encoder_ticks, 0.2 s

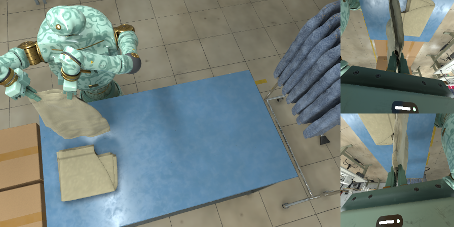R joints 130 45 -68 94 -105 129 111, 427 -180 531, 21 41 -89, -98 9 -19, 6. L joints 122 0 -56 68 155 -141 35, 442 -58 517, 12 -32 -94, 98 -12 16, 6. Torso joints 306. Base. Camera 1048 144 1497, -39 16 -91, 28 96 6
3526,2563,1277,3112,850,3514,3306,6,3439,2051,1416,2822,3809,441,2441,6,306,0,0,2048

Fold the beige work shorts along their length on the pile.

3531,2544,1259,3066,837,3515,3276,6,3444,2034,1420,2761,3798,425,2406,6,306,0,0,2048
